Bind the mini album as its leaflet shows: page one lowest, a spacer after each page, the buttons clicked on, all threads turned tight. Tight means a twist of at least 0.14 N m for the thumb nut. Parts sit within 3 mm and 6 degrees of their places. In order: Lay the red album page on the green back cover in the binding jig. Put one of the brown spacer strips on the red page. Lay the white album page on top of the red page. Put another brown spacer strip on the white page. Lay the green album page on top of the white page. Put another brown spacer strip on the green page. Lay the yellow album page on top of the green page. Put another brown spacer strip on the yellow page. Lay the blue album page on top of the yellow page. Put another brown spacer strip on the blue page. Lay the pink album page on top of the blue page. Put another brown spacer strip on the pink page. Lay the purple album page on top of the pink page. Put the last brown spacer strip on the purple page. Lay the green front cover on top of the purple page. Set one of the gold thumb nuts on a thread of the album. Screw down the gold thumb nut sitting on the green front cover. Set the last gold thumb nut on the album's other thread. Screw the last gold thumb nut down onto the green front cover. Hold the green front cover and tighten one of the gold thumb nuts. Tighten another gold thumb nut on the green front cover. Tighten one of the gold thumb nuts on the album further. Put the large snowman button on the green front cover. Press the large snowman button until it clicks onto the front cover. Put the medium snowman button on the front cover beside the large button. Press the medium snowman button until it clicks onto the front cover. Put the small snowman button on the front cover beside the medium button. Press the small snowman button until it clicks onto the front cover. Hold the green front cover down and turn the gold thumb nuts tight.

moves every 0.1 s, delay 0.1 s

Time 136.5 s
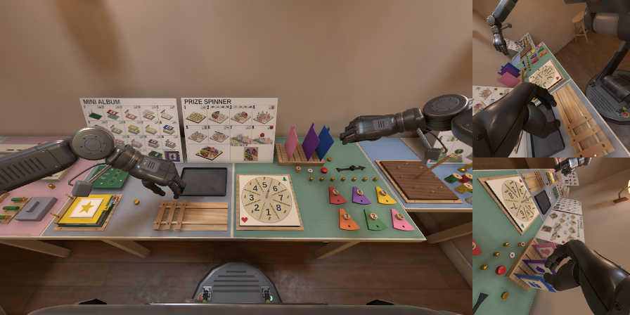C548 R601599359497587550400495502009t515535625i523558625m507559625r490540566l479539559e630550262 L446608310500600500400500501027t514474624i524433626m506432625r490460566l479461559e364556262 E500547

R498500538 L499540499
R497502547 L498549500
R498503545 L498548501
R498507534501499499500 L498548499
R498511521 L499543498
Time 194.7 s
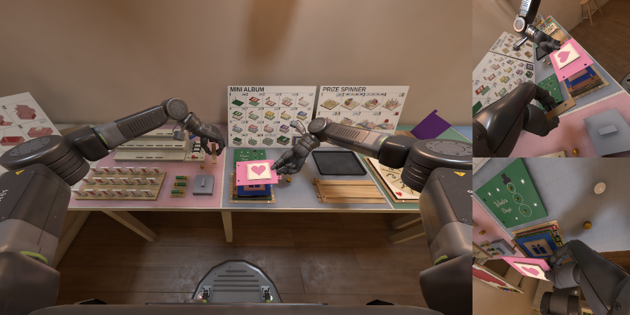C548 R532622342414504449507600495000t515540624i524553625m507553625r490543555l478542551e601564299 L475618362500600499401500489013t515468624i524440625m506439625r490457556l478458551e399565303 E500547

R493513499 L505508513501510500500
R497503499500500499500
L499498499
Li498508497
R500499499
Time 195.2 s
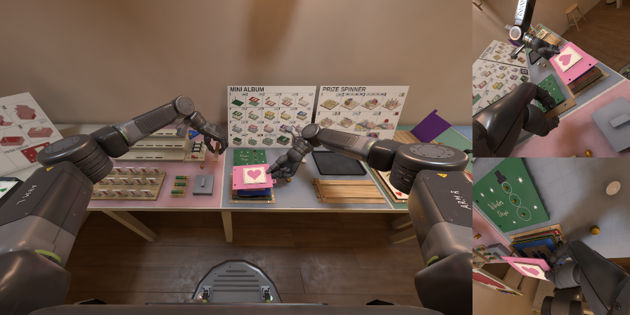C548 R529627342414504449508600495000t515540624i524553625m507553625r490543555l478542551e598568300 L477622367500600500400500501013t515468624i523440625m506439625r490457556l478458551e409568307 E500547

hold
R500500499
R500501499
R500502499500501501500
R501502499
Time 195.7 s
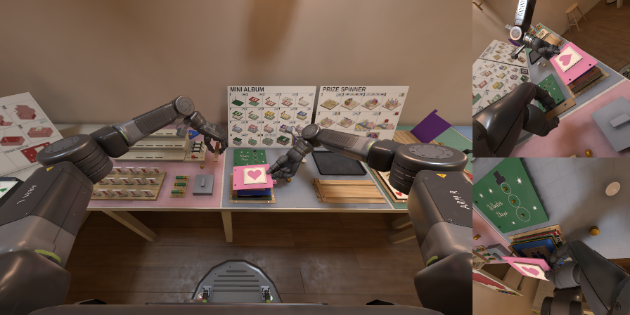C548 R530628342414504449507600495000t515540624i524553625m507553625r490543555l478542551e597568300 L477622367500600500400500501013t515468624i523440625m506439625r490457556l478458551e409568307 E500547

R501503499
R500504499
R499504499
R500504499t503515494
R500504499
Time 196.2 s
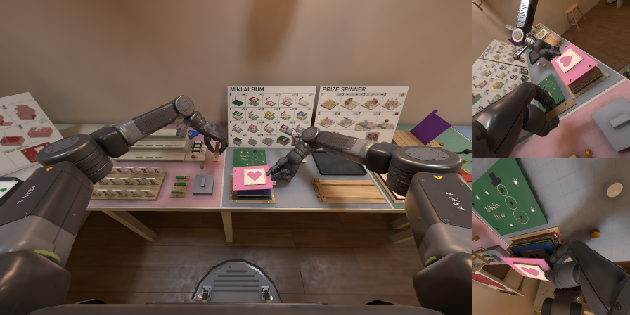C548 R530630342414503450507600495000t515540624i524553625m507553625r490543555l478542551e597570300 L477622367500600500400500501013t515468624i523440625m506439625r490457556l478458551e409568307 E500547

R500504499
R500503498
hold
hold
hold
R499500499501500498500
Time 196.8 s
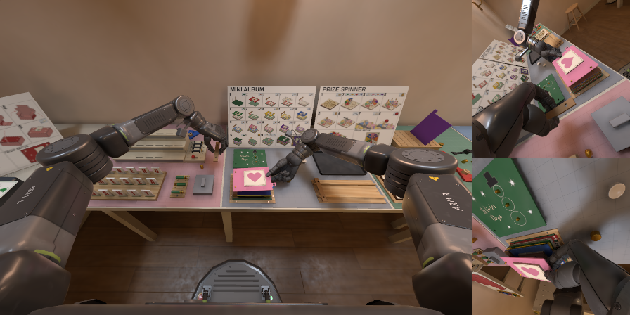C548 R530633342414503450507600495000t515541624i524553625m507553625r490543555l478542551e596571300 L477622367500600500400500501013t515468624i523440625m506439625r490457556l478458551e409568307 E500547

R499501499502500496500
R499503499501500496500
R499505499
R499504499500500499500
hold
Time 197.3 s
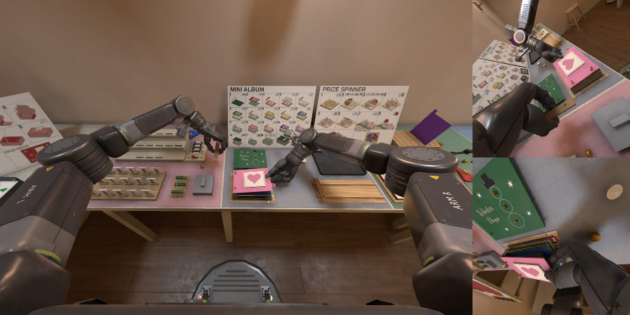C548 R530635342414508450512599496000t515541624i524553625m507553625r490543555l478542551e596571301 L477622367500600500400500501013t515468624i523440625m506439625r490457556l478458551e409568307 E500547

hold
Rt502512496i498494498m499496498
Rt501504499i499498499m500499499
Rt500499500i500501500m500501500
Rt500499500m500502500
Rt500499500i501502500m500503500
Rt500499499i500503500m500504500
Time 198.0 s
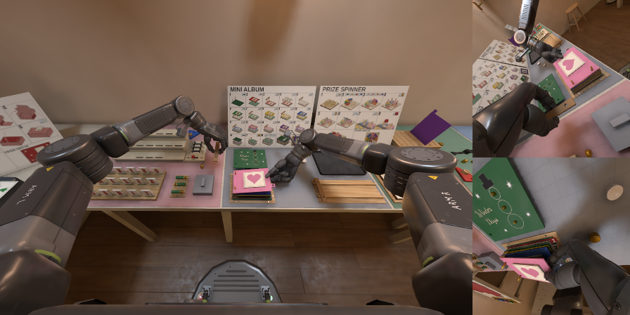C548 R530635342414508450512599496001t515538625i523554625m506553625r490543555l478542551e596571301 L477622367500600500400500501013t515468624i523440625m506439625r490457556l478458551e409568307 E500547

Rt500498499i500503500m501505500
Rt501498499m501506501
Ri500502500m501506502
Rt500499500m501507502
Lt500487496
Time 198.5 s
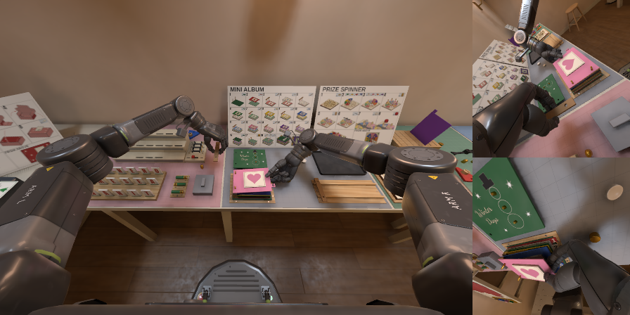C548 R530635342414509450512599496006t516535624i523557625m507555624r490543555l478542551e596571301 L477622367500600500400500501013t515468624i523440625m506439625r490457556l478458551e409568307 E500547

Rm501506502
R499499499501500499500m500507502
R499499498504500496500m500507503
R499498498507500492500
R499498498508499490500
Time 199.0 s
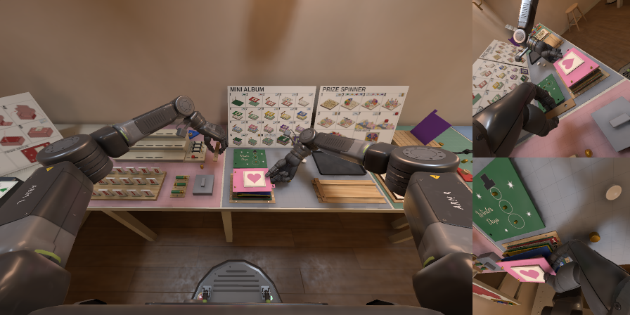C548 R530635342414514450516599500008t515535624i524558625m507557624r490543555l478542551e598568300 L477622367500600500400500501013t514468624i523440625m506439625r490457556l478458551e409568307 E500547

R498497498509499490500
R498497497509500490500
R498497497509500490500m501503501
R498497498508500490500m501501501
R498496498508500490500m501500500
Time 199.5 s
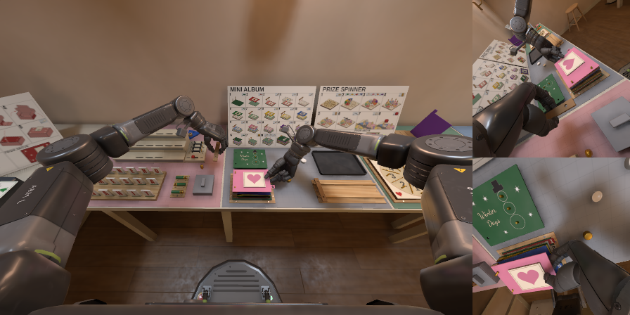C548 R529635341420538454535593516010t515535624i524558625m507562626r490543555l478542551e601559300 L477622367500600500400500501013t514468624i523440625m506439625r490457556l478458551e409568307 E500547

R498496498509500490500m500498500
R499497498508500491500t500499500i500501500m499497499r500497510l501497509
R504497499505499494500t500504499i500499500m498495498l501497508
R509498501t501505499m499495498r500499505l501498504
R512497502t501504500m500498499r500501498l500501498
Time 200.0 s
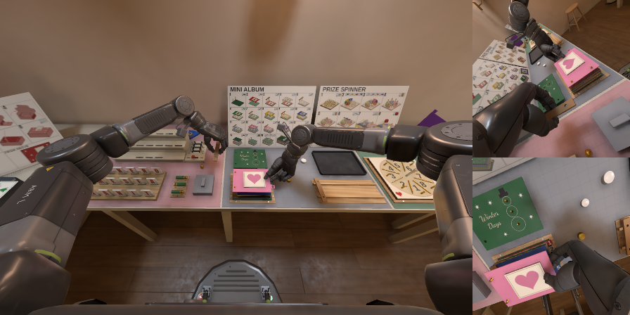C548 R531634341427555459548584527007t515536623i524558625m506558625r490540564l479539558e602553299 L477622367500600500400500501013t514468624i523440625m506439625r490457556l478458551e409568307 E500547

R512496502t500497501i500501500m500502500r500500502l500500501
R514490503501499500500m500503501r500500502l500500502
R517484504503497499500l500499503 L501499497t502487496i500507498
R514484502509490496500r500500502 L508499487e497496500
R508488499515481494500 L515500477
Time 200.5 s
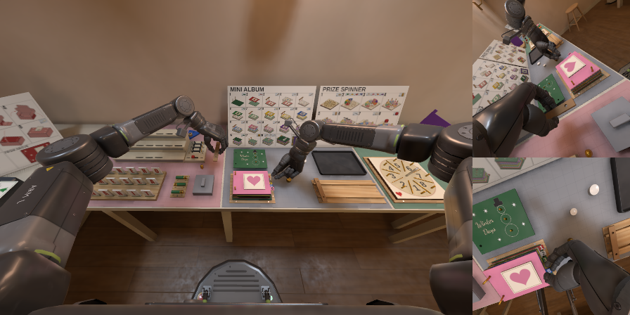C548 R539630343429557458547582532009t515535624i524559625m506559625r490541565l479539559e606550296 L477622366500600500400500501013t514468624i523440625m506439625r490457556l478458551e408567307 E500547

R504490497519476492500r500500501e503482496 L518500472499500500500
R501493495521474491500 L518501471
R500494495522474491500 L518500472
R500495494522474491500 L518501472
R500494494522474491500 L519500473499499499500
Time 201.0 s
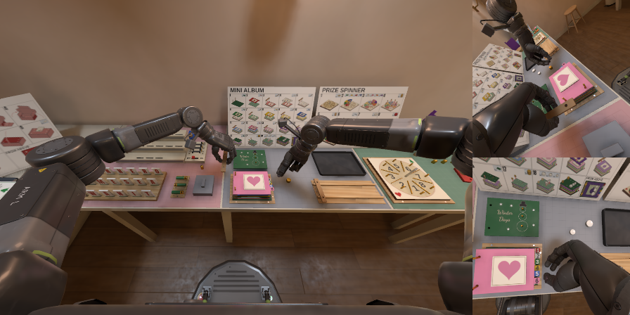C548 R542628342460582459533554577010t515535624i524559625m506559625r490540566l478539559e608543293 L488623352500600499400500501013t514468624i524440625m506439625r490457556l478458551e405568305 E500547

R500494494522473491500 L519501473t502488497
R500495493521474491500e508494491 L515504476
R500496493522474491500 L512507481
R501496493522474491500e515511487 L507511489
R501496493521475491500e516514485 L503512495t502489497i499506498m500505498e503503500
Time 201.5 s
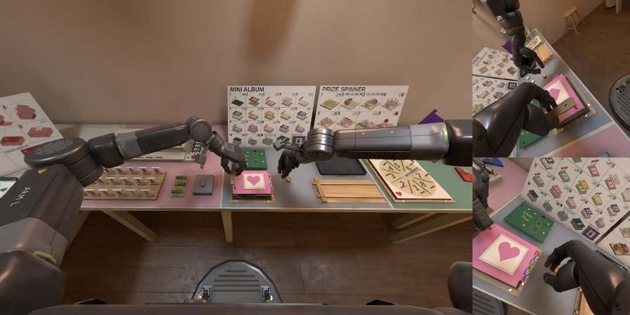C548 R543625340491598485493514599010t515534624i524559625m506559625r490540566l478539559e614542287 L496625340501600498400501500014t515468624i524440625m506439625r490457556l478458551e405569305 E500547

R501498495513485494500e510510490 L500508499t502490497i499505498
R499499498504495498500e504502497 Lt501491497m500504498
hold
R499499499500500500500 Lt501490497
L499499499t502487496i499507498m500505498
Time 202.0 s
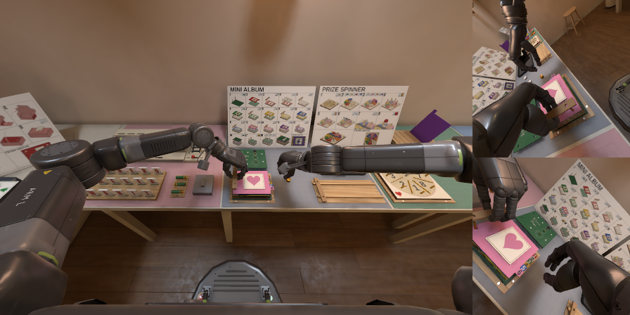C548 R544625339500600499475500597010t515534624i524559625m506559625r490540566l478539559e616545285 L496628340501600498400501500014t515469624i524440625m506440625r490457556l478458551e405570305 E500547

Lt502486496m500506498
hold
Li498508498
L499500499
L499501499
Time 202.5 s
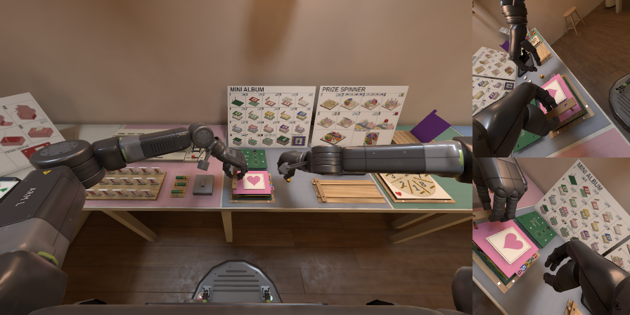C548 R544625339500600500475500597010t515534624i524559625m506559625r490540566l478539559e616545285 L496629340501600498400501500013t515468624i524440625m507439625r490457556l478458551e405570305 E500547

L500503499501499501500t501488497i499507498
L500503499t501489497m499505498
L500502499t501490497i499506498
L500503499501499500500t501491498i499505498m499504499
L500503499t501492498m500503499
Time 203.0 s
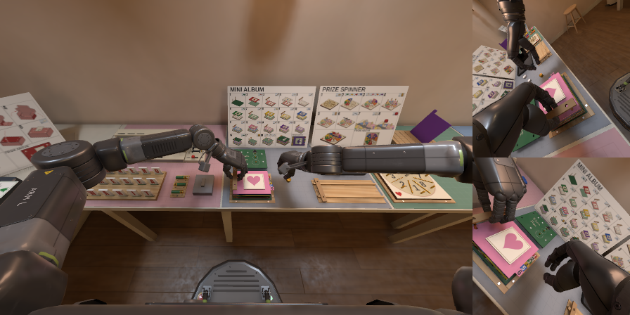C548 R544625339500600500475500597010t515534624i524559625m506559625r490540566l478539559e616545285 L496630340500600499400500499014t515469624i523440626m506440625r490457556l478458551e405570305 E500547

L500503499i500504498
L499503499t501493498i500504499
L499503499
L499503499t501491498
L500503499
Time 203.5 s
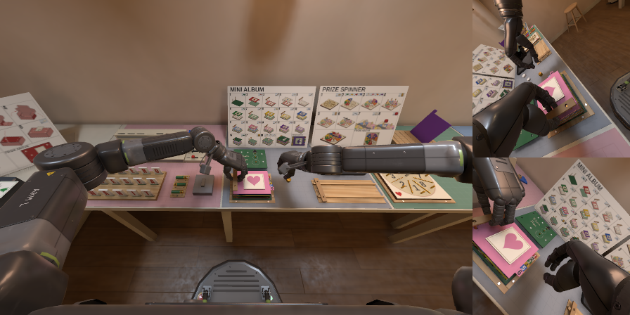C548 R544625339500600500475500597010t515534624i524559625m506559625r490540566l478539559e616545285 L497633340500600500400500498014t515469624i524440625m507440625r490457556l478458551e406572305 E500547

hold
L499500499t501493498
Lt501494499m500503499
Lt501495499i499503499m500502499r500501501
Ll500500501
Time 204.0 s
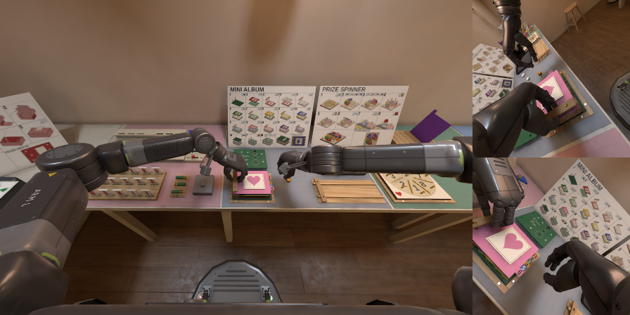C548 R544625339500600500475500597010t515534624i524559625m506559625r490540566l478539559e616545285 L497634340500600500400500498015t515469624i524440625m507439625r490457556l478458551e406572305 E500547

L500501499t500496499i499502499r500501502l500501502
L500504499501501498500m500501499r500501502
L500505499501502498500t500497499i500502499r500501503l501501502
L499504499t501495498i500503499m499502499
L499502499t501492498i500504499m499503499r500499500l501500500
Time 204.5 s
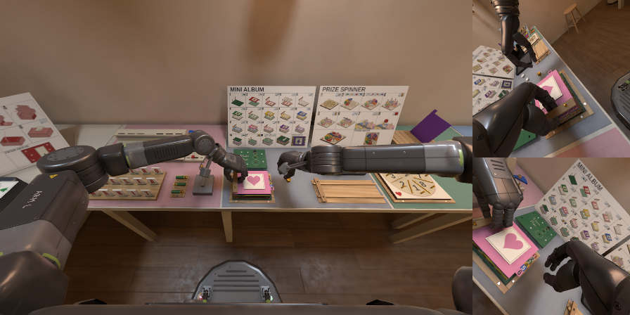C548 R544625339500600500475500597010t515534624i524559625m506559625r490540566l478539559e616545285 L497635340502600501400502500015t515469624i523440625m507439625r490459559l478459553e406574304 E500547

L499501499t501488497i499506499m499505499r500499498l500499499
Lt501486496i499507498m500506498l500499498
Lt501486496r499499498
Li499507498m500506498r499499498l500499498
R507496502502495499500t500501500m500499499 Lt501493498i499504499m500503499r500500499l500500499
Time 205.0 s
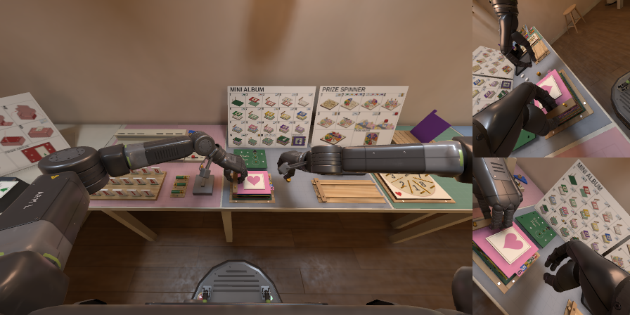C548 R544625339500600500475500597010t515534624i524559625m506559625r490540566l478539559e616545285 L497636340502600501400502500014t515468624i524440625m506440625r490457557l478459552e406574304 E500547

R520489506505487497500t500506498i499498499m500496498r500500499l500500499e516500478 Lt500501500i500500501m499500500r501501501l500500501
R530485508507482495500t500501500i500501500m500499500r499500500l501500500e521501468 Li500499500m500499500
R533484509508479495500t500506498i500498499m500497499r500500499l501500499e520501467 Lt500501500i500498500m500498500r500500501
R532484509508479495500t501509497i499496499m500496498r500500497l501500497e518503468 L500494499t500501500i500497500m500497500
R532484510508479495500t501512496i499494499m499494498e514505471 L499483499t500502500i500496500m500497500
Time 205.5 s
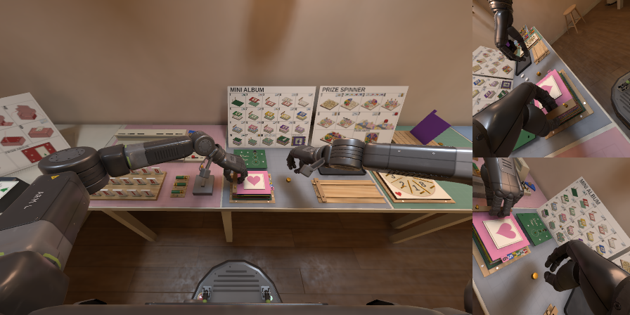C548 R557619344505599511448493585003t515539623i523558624m506556624r490540565l479539559e626545270 L497636340502600501400502500017t515471624i523439625m506438625r490458558l478458553e405574305 E500547

R532484509507479495500i499496499r500500497 L494475496t500505500i500493500m500495500r500500502l501502502
R531485508507480495500t499491503i501503501m500505502r500500503l500500503 L485475491t500503500i500495500l500502503
R529485508508481495500i501503501r500500502l500500502 L475477486m500497500r500503504l500500503
R529485508508480495500r500500502e506509485 L465480481r500503504l500500503e467485482
R531484509508480494500r500500501l500500501 L459483476r500502504l500500503
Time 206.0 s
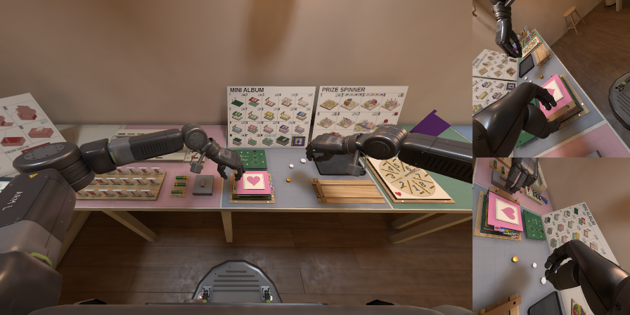C548 R573612349507597525423489562003t515539623i523557625m506557624r490540565l479539558e630546261 L491626337502600501400502500027t515474624i524432626m506433625r490459560l478460555e398569302 E500547

R532485509507479494500 L456484474499500501500l500500502
R532484509508479495500 L456484474r500500502l500500502
R533484509508478495500 L455483475r500499502l501501502
R533484509508478494500 L455483474
R532485510508479494500 L455484474499501501500
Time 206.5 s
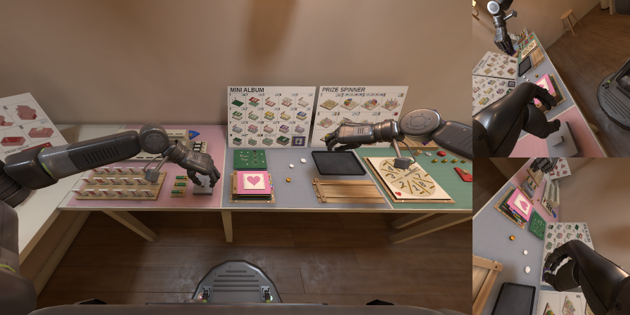C548 R591604355503591541404491527008t515535624i524558625m506558625r490540566l479539559e631550258 L468617324501600501400501500027t515474624i523432626m506432625r490461565l478460559e378562285 E500547

R528486509507482495500 L455484475
R516491505504489497500 L455483475
R504497501 L461485478
L477492487
hold
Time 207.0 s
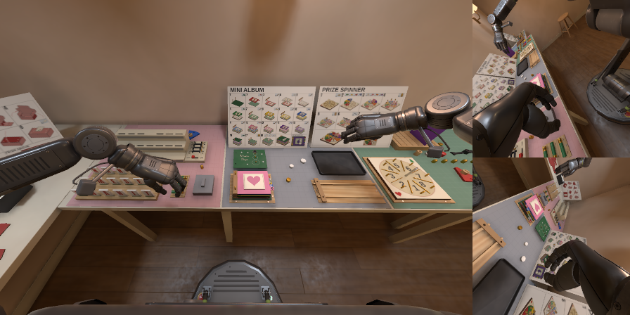C548 R602599359497587550400496501008t515535624i524558625m506558625r490540566l479539559e630550262 L444608310500600501400500500027t515474624i523432626m506432625r490460566l479461560e364557259 E500547

L499500500
hold
hold
hold
L499500500
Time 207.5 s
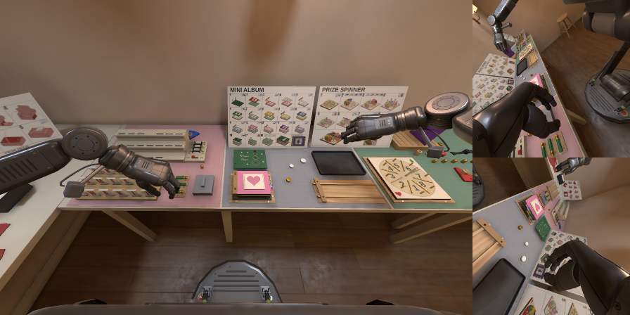C548 R602599359497587550400496501008t515535624i524558625m506558625r490540566l479539559e630550262 L443608309500600500400500501027t515474624i523432626m506432625r490460566l479461560e363557259 E500547

hold
hold
hold
B500498500
B501493500
B503486500
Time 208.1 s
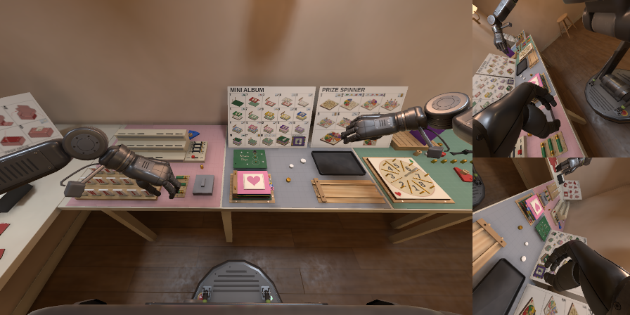C548 R603599359497587550400496501008t515535624i524558625m506558625r490540566l479539559e630550262 L443608310500600500400500501027t515474624i523432626m506432625r490460566l479461560e364557259 E500547

B504480500
B504474500
B505468500
B507462499
B508457499
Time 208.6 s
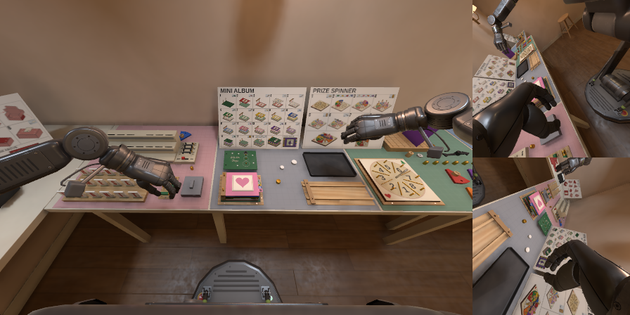C548 R603599359497587550400496501008t515535624i524558625m506558625r490540566l479539559e629550262 L443608310500600500400500501027t515474624i523432626m506432625r490460566l479461560e362557259 E500547

B508452500
B509448500
B510444499
B510441499
B511438500
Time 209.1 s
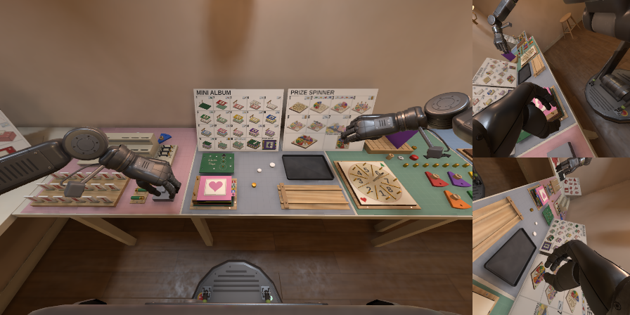C548 R602599359497587550400496501008t515535624i524558625m506558625r490540566l479539559e630550262 L443608310500600500400500501027t515474624i523432626m506432625r490460566l479461560e364557259 E500547

L501499500 B512437500
B512435499
B511434499
B511433500
B512434500
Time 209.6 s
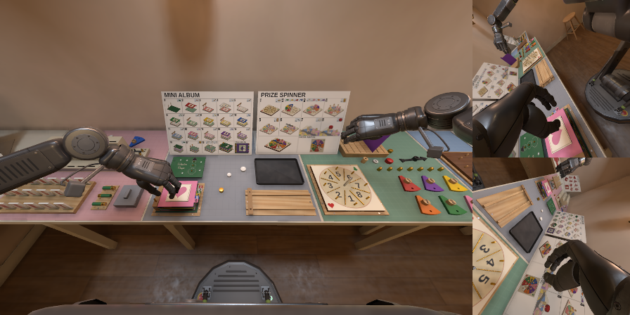C548 R602599359497587550400496501008t515535624i524558625m506558625r490540566l479539559e630550262 L443608310500600500400500501027t515474624i523432626m506432625r490460566l479461560e364557259 E500547

B512436499
B511437499
B510440500
B510443500
B509446499
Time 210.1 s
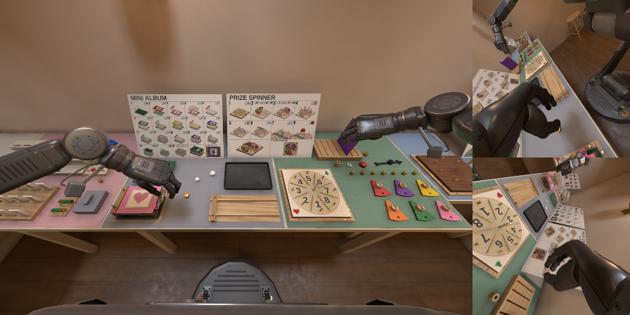C548 R602599359497587550400496501008t515535624i524558625m506558625r490540566l479539559e629550262 L443608310500600500400500501027t515474624i523432626m506432625r490460566l479461560e363557259 E500547

B509450499
B508455500
B507460500
B506465500
B505471500
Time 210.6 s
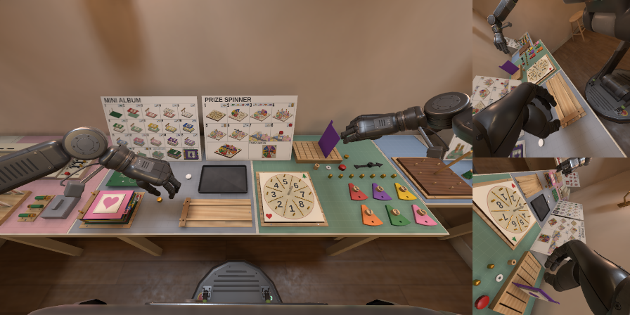C548 R602599359497587550400496501008t515535624i524558625m506558625r490540566l479539559e627550262 L443608310500600500400500501027t515474624i523432626m506432625r490460566l479461560e361557259 E500547

B504477500
B503483500
B502490500
hold
hold
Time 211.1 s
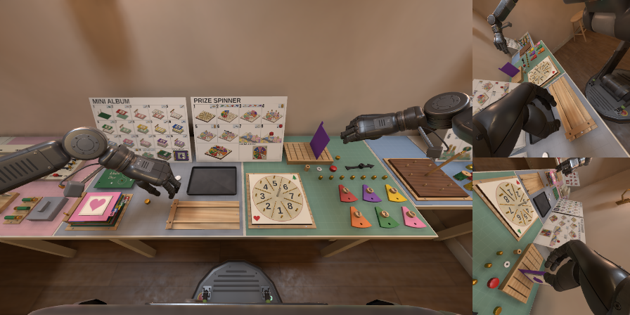C548 R602599359497587550400496501008t515535624i524558625m506558625r490540566l479539559e629550262 L442608310500600500400500501027t515474624i523432626m506432625r490460566l479461560e363557259 E500547

hold
hold
hold
hold
hold
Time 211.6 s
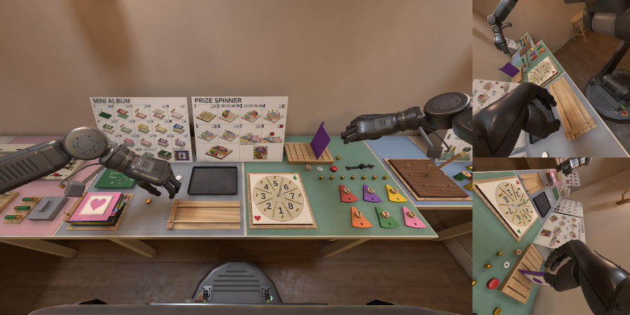C548 R602599359497587550400496501008t515535624i524558625m506558625r490540566l479539559e630550262 L443608310500600500400500501027t515474624i523432626m506432625r490460566l479461560e364557259 E500547

hold
hold
R495499520 L496519500
R491500542 L493539500
R487501551500499501500 L491548501
R488502549 L491547502
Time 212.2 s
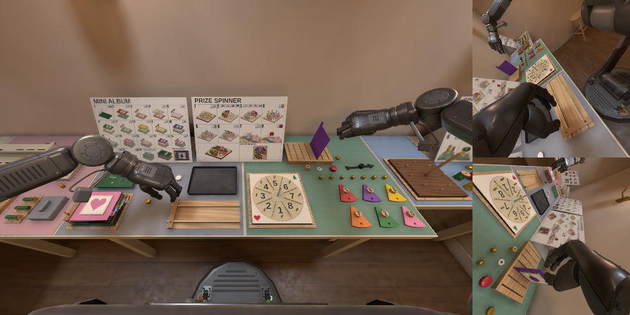C548 R601599368497587550400496501008t515535624i524558625m506558625r490540566l479539559e626550272 L442616310500600500400500501027t515474624i523432626m506432625r490460566l479461560e363559260 E500547

R491507538 L492547500
R493511526 L493543499
R497508512 L496526498501499500500
hold
L500499499
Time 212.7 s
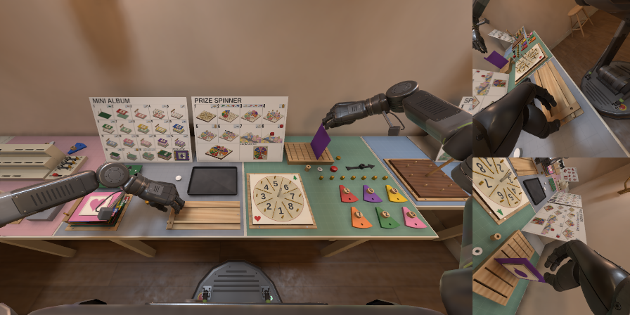C548 R596603385495587549400494500008t515535624i524558625m506558625r490540566l479539559e613554289 L438639310500600500400500500027t515474624i523432626m506432625r490460566l479461560e365565259 E500547

R500499499501500500500
hold
hold
hold
hold
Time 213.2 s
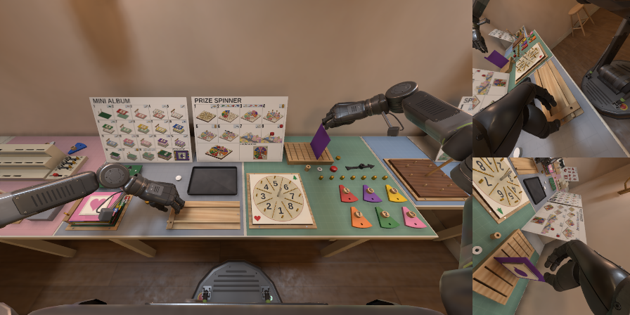C548 R596603386496586550400495500008t515535624i524558625m506558625r490540566l479539559e613554289 L438639310500600500400500500027t515474624i523432626m506432625r490460566l479461560e365565259 E500547

L500498498
hold
L500499499
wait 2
R500503499 L500507499
R500508498 L501514499500501500500
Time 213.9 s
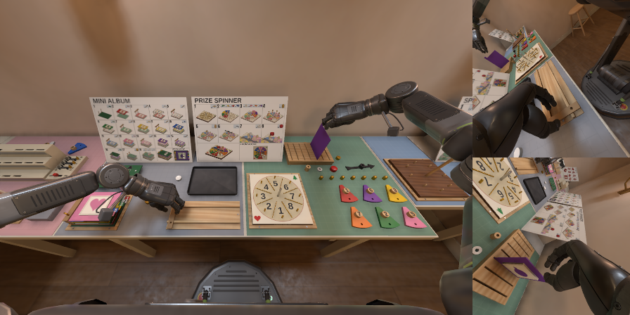C548 R596603386496586550400495500008t515535624i524558625m506558625r490540566l479539559e613554289 L438639310500600500400500500027t515474624i523432626m506432625r490460566l479461560e365565259 E500547

R500511498500499500500 L501513499
R501511499 L500508499e501500503
R500509499 L500506499
R499508499 L500506500
R499507499
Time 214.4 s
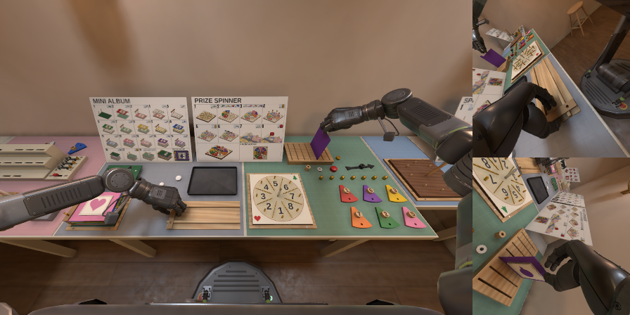C548 R597610385495587550400495500008t515535624i524558625m506558625r490540566l479539559e612557290 L439645310500600500400500501027t515474624i523432626m506432625r490460566l479461560e366567262 E500547

R500506499 L499500499
R500506499
R499506499e499508500
R499503499
hold
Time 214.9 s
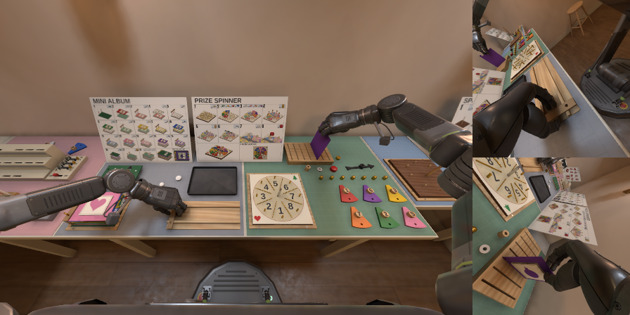C548 R596614385495587550400494500008t515535624i524558625m506558625r490540566l479539559e612560290 L438646310500600500400500501027t515474624i523432626m506432625r490460566l479461560e366567262 E500547

R500499499
hold
Rt500502500i500498500m500498500 Lt500497500i500504500m500503500
Rt500504500i500496500m500496500 Lt500495500i500506500m500505500
Rt500505500m500496500 Li500506500m500505500
Rt500504500i500496500m500496500 Lt500496500m500504500
Ri500496500m500496500 Lt500498499i500502499m500502499
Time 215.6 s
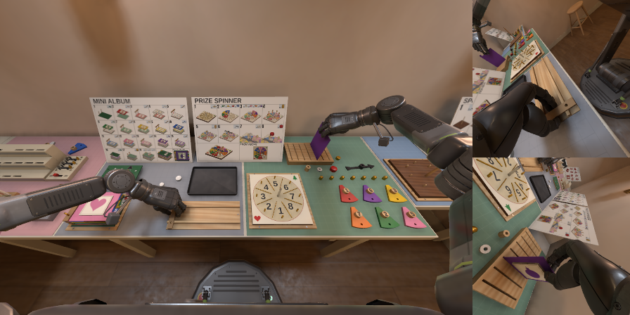C548 R596614385495586550400495500001t515539624i524555625m506555625r490540566l479539559e612560290 L438646310500600500400500501018t515470624i524438626m506437625r490460566l479461560e366567262 E500547

Rt501503499i499499500m500499500 Lt501492498i499505498m500504498r500500498l500500498
Rt501509496i499497498m500497498r500500498l500501498 Lt501486496i499508498m500506498r500500497
Rt502515494i498495497m500495496r500500497l501500497 Lt501485496i499508498m500506498l501500497
Rt502515494i499494497l501500497 Lr500500497
Ri499493498m499494497r500500497l501501497 Lt502486496i499508497m499507497r500500497l501499497
